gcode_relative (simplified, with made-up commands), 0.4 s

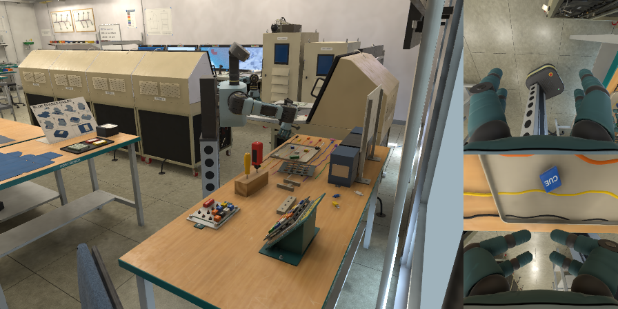R 375 104 52, -18 10 -98, -49 -87 0, 23, tips 19 -20 109, 19 20 109, -19 20 109, -19 -20 109. L 201 472 196, 0 0 -100, 86 -50 0, 112, tips 19 66 131, 19 -66 131, -19 -66 131, -19 66 131. Base. Camera 39 -1931 703, 0 94 -35, 100 0 -1

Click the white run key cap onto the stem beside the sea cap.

T1 G91 G1 X0.4 Y-0.3 Z-0.1 A0.0 B0.0 C0.0 S23.8
T2 G91 G1 X0.7 Y-0.5 Z0.1 A-0.1 B0.1 C0.0 S111.7
M100 (base) 23.7 -17.1 -7.9
